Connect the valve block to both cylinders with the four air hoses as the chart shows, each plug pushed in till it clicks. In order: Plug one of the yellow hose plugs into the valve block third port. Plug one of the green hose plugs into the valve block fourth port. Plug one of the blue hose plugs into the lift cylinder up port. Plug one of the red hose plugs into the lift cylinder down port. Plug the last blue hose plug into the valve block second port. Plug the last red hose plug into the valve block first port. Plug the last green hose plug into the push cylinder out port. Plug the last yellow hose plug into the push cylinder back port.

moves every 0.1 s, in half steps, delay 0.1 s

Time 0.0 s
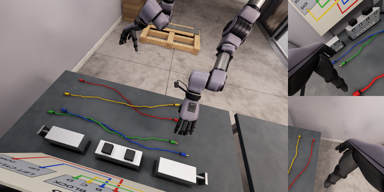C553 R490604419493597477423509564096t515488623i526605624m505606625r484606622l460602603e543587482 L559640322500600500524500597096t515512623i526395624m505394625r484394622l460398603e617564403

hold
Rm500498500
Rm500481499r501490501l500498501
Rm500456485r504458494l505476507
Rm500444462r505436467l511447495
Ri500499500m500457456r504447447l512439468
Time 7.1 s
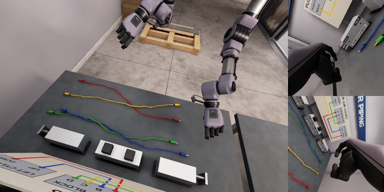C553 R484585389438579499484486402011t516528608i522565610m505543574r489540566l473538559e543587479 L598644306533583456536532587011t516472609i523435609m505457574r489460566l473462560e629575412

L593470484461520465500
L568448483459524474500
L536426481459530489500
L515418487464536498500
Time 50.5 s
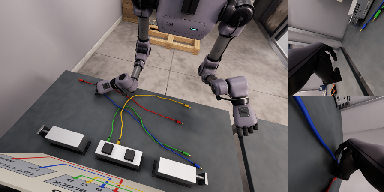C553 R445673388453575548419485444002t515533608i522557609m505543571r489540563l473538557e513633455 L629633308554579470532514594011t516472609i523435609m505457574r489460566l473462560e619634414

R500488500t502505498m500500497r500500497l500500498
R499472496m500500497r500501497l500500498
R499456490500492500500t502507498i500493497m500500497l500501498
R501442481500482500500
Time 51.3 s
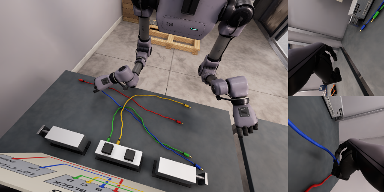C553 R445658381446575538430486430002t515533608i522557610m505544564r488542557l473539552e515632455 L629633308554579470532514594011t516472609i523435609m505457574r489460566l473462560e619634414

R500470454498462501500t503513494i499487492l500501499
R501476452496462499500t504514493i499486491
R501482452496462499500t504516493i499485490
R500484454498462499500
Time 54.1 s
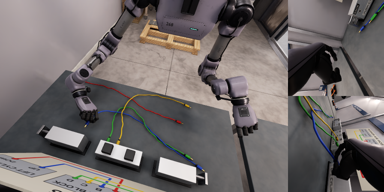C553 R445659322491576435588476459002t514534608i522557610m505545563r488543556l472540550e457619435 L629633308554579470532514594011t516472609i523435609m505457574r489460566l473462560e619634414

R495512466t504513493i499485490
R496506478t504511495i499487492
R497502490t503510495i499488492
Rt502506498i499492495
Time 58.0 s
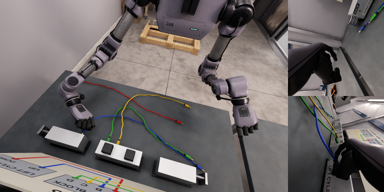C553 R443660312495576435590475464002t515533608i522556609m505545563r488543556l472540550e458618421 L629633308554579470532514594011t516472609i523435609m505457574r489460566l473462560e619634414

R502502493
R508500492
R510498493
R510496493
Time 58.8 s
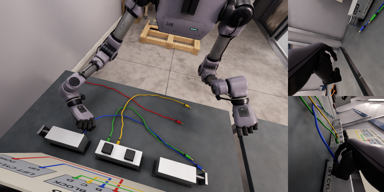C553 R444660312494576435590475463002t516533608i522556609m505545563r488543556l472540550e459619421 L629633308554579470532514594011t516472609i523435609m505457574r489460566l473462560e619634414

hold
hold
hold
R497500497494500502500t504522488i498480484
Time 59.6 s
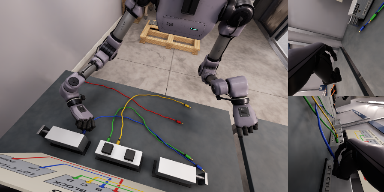C553 R443661311493572431590474464002t514533608i522556609m505545563r488543556l472540550e459619422 L629633308554579470532514594011t516472609i523435609m505457574r489460566l473462560e619634414

R495496489
R497496488
R497496490498500501500
hold
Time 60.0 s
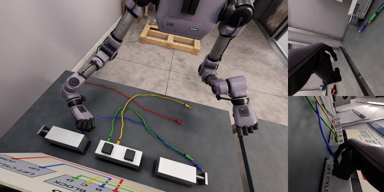C553 R443660310492570429590474464002t514533608i522556609m505545563r488543556l472540550e459618422 L629633308554579470532514594011t516472609i523435609m505457574r489460566l473462560e619634414

R497498497
hold
hold
R495498491
R494496487
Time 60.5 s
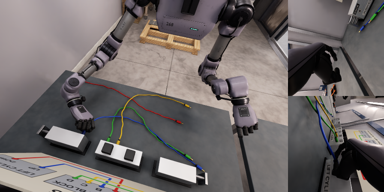C553 R443661310493570429590474465002t514533608i522556609m505545563r488543556l472540550e459618421 L629633308554579470532514594011t516472609i523435609m505457574r489460566l473462560e619634414

R495494483
R494492479
R491492476
R490492474
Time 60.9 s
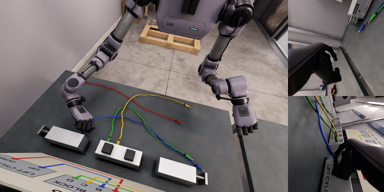C553 R443661310493570429590474465002t515533608i522556609m505545563r488543556l472540550e459618420 L629633309554579470532514594011t516472609i523435609m505457574r489460566l473462560e619634414

R490494472
R490494472
hold
hold
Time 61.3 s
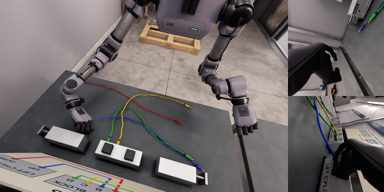C553 R442660307493570429590474465002t516533608i522556609m505545563r488543556l472540550e459617417 L629633308554579470532514594011t516472609i523435609m505457574r489460566l473462560e619634414

hold
R495496491
R497498497
R499500502
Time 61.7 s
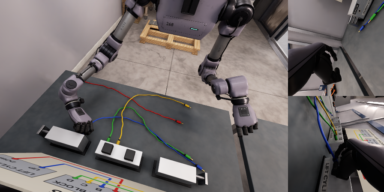C553 R442660307493570429590474465002t516533608i522556609m505545563r488543556l472540550e459617417 L629633308554579470532514594011t516472609i523435609m505457574r489460566l473462560e619634414

R500502508
R500502508
Rt504521488i499480486
Rt505523486i498478483
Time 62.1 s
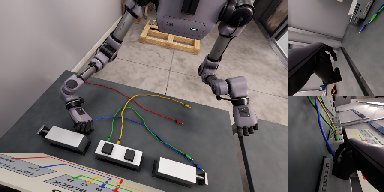C553 R442660307492570429590474465002t515534608i522556610m505545563r488543556l472540550e459618419 L629633308554579470532514594011t516472609i523435609m505457574r489460566l473462560e619634414

hold
Rt504518490i499483488
R499502504t501506497i499493496
R499502502t500499500i500500499
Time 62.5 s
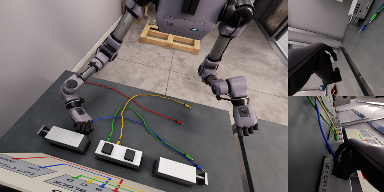C553 R442660307492570429590474465002t514534608i522556610m505545563r488543556l472540550e459618419 L629633308554579470532514594011t516472609i523435609m505457574r489460566l473462560e619634414

Ri500501500
Rt500498500
Ri500501500
Rt500496500i500503500
Rt501494500i501508499m500499503r500499503l500499503
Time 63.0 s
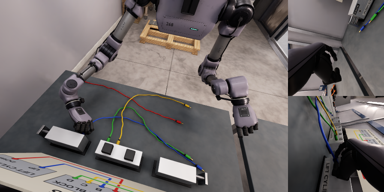C553 R442661308492570429590474465005t514532608i522559611m505545563r488543556l472540550e459618419 L629633308554579470532514594011t516472609i523435609m505457574r489460566l473462560e619634414

Rt501495500m500499507r500499505l500499504
Rt501498500i500504499m500498507r500499505l500499504
R501496502m500499507r500499505l500499505
R501480510t500501500m500500505r500499505l500499504
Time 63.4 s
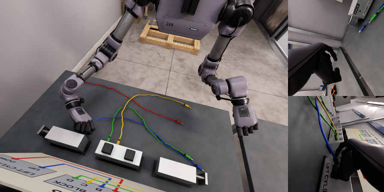C553 R442661308492570429590474465013t515527608i523566610m505543569r488542560l473539554e459618419 L629633308554579470532514594011t516472609i523435609m505457574r489460566l473462560e619634414

R498462521500502500500r500499504l500499504
R490450544500508500500r500499503
R484448563502516499500
R484460569502526499500m500500501
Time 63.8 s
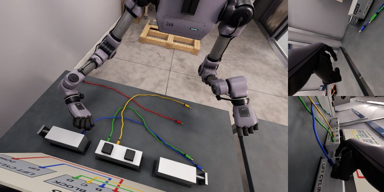C553 R441654312490570429589474462012t515528608i523565609m505543574r489541565l473538559e456618427 L629633308554579470532514594011t516472609i523435609m505457574r489460566l473462560e619634414

R485474565502532499500
R485484558502536499500
R483488557502538499500
R483490557502538499500
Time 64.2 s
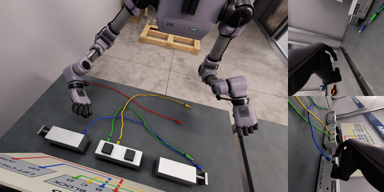C553 R437647326475572435578475443012t515528608i523565609m505543574r489540566l473538559e451614448 L629633308553579470532514594011t516472609i523435609m505457574r489460566l473462560e620634414

R482494555502538501500
R482496553501538502500
R482498553501538502500
R482500553502538501500
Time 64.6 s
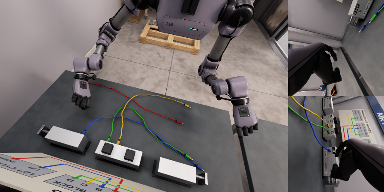C553 R432646339459573445560476423012t515528608i523565609m505543574r489540566l473538559e452612462 L629633308553579470532514594011t516472609i523435609m505457574r489460566l473462560e619634414

R480502554502540501500
R480502555502540501500
R480502555502540501500
R478504554502540501500
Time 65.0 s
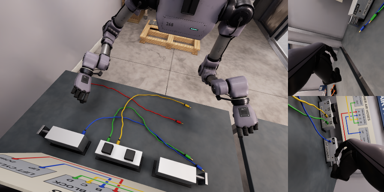C553 R428645351446574460536478410012t515528608i523565609m505543574r489540566l473538559e456612471 L629633308554579470532514594011t516472609i523435609m505457574r489460566l473462560e619634414

R478506556502540501500
R480506555504538501500
R479508558504538501500
R477508558502538501500
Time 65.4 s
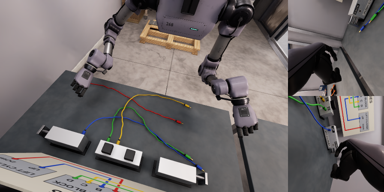C553 R423646363437574478510480403012t515528608i523565609m505543574r489540566l473538559e458610477 L629633308554579470532514594011t516472609i523435609m505457574r489460566l473462560e619634414

R478508560502538501500
R476510563504538501500
R476512563504538501500
R473514568504538501500
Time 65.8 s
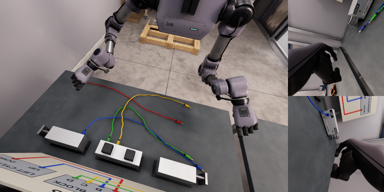C553 R418648377433575498483482403012t515528608i523565609m505543574r489540566l473538559e459607482 L629633308554579470532514594011t516472609i523435609m505457574r489460566l473462560e619634414

R471518575504538501500
R468524584504528501500
R467528588502518499500
R468530580
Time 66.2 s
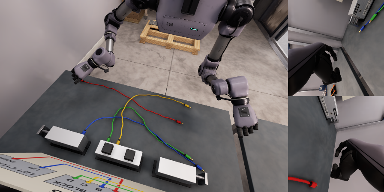C553 R413652393435574516459484410012t515528608i523565609m505543574r489540566l473538559e456601487 L629633308554579470532514594011t516472609i523435609m505457574r489460566l473462560e619634414

R476530561
R486530537
R494526523
R498516509
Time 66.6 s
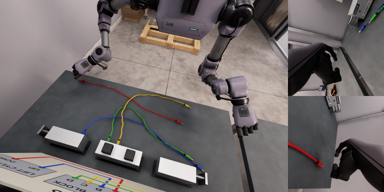C553 R407658406436574519456484411012t515528608i523565609m505543574r489540566l473538559e447586491 L629633308554579470532514594011t516472609i523435609m505457574r489460566l473462560e619634414

hold
R498500501
hold
hold
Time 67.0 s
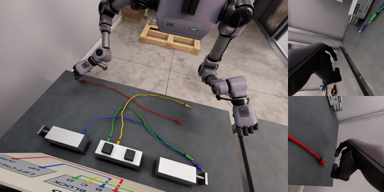C553 R407660408436574519456484412012t515528608i523565609m505543574r489540566l473538559e449587492 L629633308554579470532514594011t516472609i523435609m505457574r489460566l473462560e619634414

R504518499
R508536498
R510548499502500499500
R506544498502498499500
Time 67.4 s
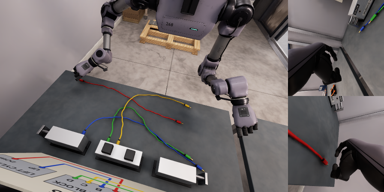C553 R407664408436574519456485412012t515528608i523565609m505543574r489540566l473538559e454593492 L629633308554579470532514594011t516472609i523435609m505457574r489460566l473462560e619634414

R502534499
R500524500
R500516500
R500510500
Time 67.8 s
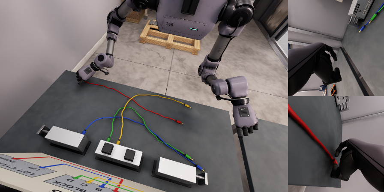C553 R408671407436574519457485411012t515528608i523565609m505543574r489540566l473538559e462602491 L629633308554579470532514594011t516472609i523435609m505457574r489460566l473462560e619634414

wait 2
R500500500
hold
Rt500501500i500499500
R500502500t500504500i499495500
hold
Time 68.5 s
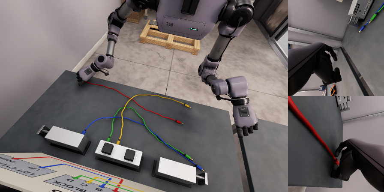C553 R408673408436574519457485411011t515528608i523565609m505543574r489540566l473538559e463603491 L629633308554579470532514594011t516472609i523435609m505457574r489460566l473462560e619634414

Ri500495500
Rt500502500i499495500
Rt500502500
Rt500502500i499496500
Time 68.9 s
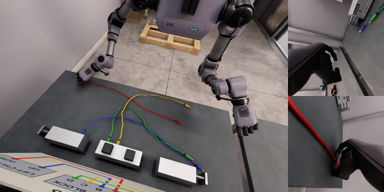C553 R408673407436574519457485411005t515532608i522560609m505543574r489540566l473538559e463603491 L629633308554579470532514594011t516472609i523435609m505457574r489460566l473462560e619634414

Rt501501499i500498499
Rt501507496i499493496m500500497r500500498l500500499
Rt502513493i499488492r500500497l500500497
Ri499488493m500500497
